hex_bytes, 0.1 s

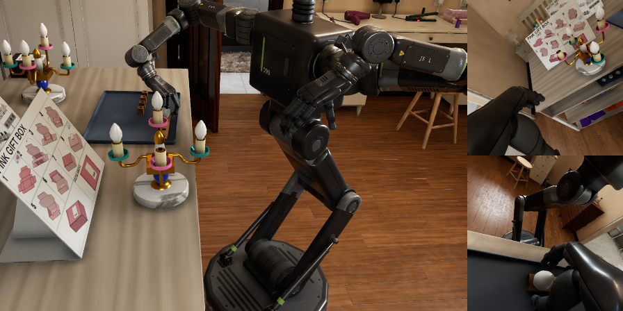R -216 747 1519, 0 100 0, 93 0 -36, 52, tips 15 13 124, 24 80 125, 6 80 125, -10 40 66, -21 39 60. L 196 468 901, -1 100 0, 97 1 23, 96, tips 15 12 123, 21 -106 124, 4 -106 125, -13 -107 122, -28 -104 102. Base. Camera 1652, 3 52 85, 100 -5 0

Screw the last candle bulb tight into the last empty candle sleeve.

80080080080080080075B800800800800800800800800800800800800800800800800800800800800800000800800800800800800800800800800800800800800800800800800
